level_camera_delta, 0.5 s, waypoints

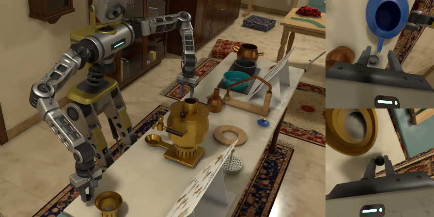R -232 1009 980, 0 100 -1, -72 0 -70, 24. L 180 962 1715, 0 100 1, -88 -1 47, 48. Base. Camera 1056, 3 52 85, 100 -5 0

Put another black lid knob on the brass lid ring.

R587409612500436500476 L500500500 B500500500
